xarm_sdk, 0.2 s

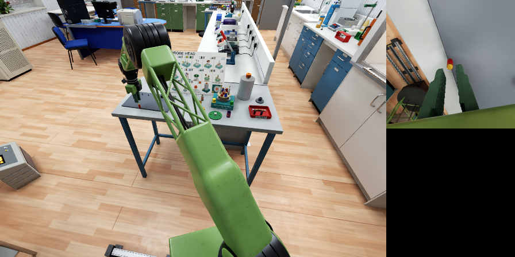R 997 328 57, 0 0 -100, 89 -46 0, 20. Base. Camera 20 176 679, 71 -16 -69, -22 -97 0
arm.set_servo_cartesian([997.0, 328.3, 57.5, -179.8, 0.1, 62.6])
arm.set_gripper_position(163)
base.move(0.0, 0.0, 0.0)

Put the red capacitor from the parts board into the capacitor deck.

arm.set_servo_cartesian([994.6, 326.8, 34.5, -179.8, 0.1, 62.6])
base.move(-0.1, -0.2, 0.0)
